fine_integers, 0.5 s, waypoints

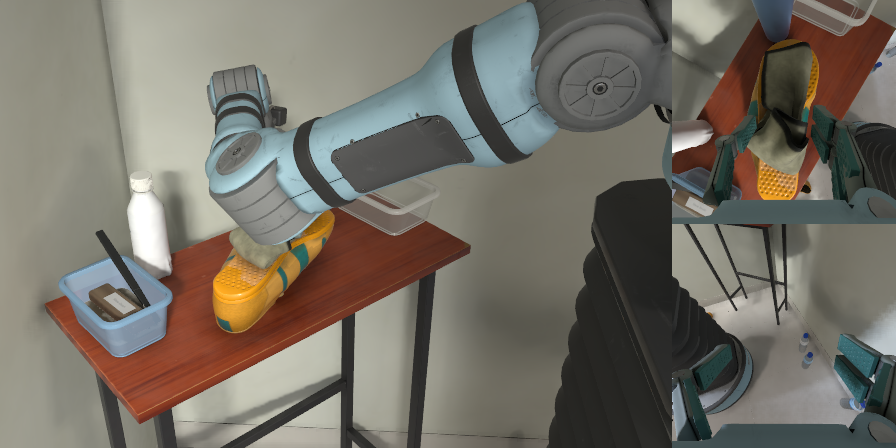R 420 -306 28, 26 73 -63, 93 -37 -4, 120. L 418 512 127, 39 -7 -92, -24 -97 -2, 71. Camera -495 345 660, 86 7 -51, 9 -100 0
42025,-30577,2846,-20418,-13507,-9361,11995,41812,51246,12693,30298,-3706,6268,7073

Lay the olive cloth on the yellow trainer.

42011,-30577,2863,-20419,-13510,-9368,11999,39326,48525,21528,29987,-4076,5698,9263
